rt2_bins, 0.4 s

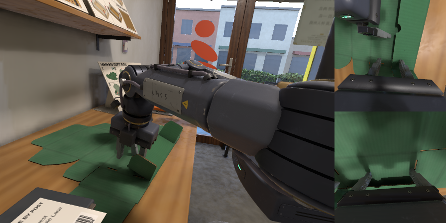R 518 90 836, -21 2 -98, -11 -99 0, 109. L 510 226 860, 17 -19 -97, -98 9 -19, 51. Base. Camera 355 634 1125, 15 -95 -28, -98 -18 9

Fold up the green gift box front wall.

0 128 128 128 128 128 128 0 114 130 147 130 128 128 139 128 128 128
